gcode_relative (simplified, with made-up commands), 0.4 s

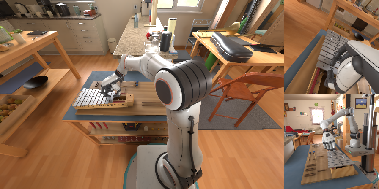R 479 381 809, -17 1 -98, 7 100 0, 8, tips 25 45 155, 26 85 157, 9 64 88, -14 61 80, -31 59 72. Base. Head 0 48. Camera 20 158 1348, 67 0 -74, 0 -100 0

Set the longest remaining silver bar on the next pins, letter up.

G91 G1 X0.0 Y0.0 Z0.0 A0.0 B0.0 C0.0 S13.2
M100 (thumb) 0.2 -1.4 -0.1
M100 (index) 0.4 4.4 -0.4
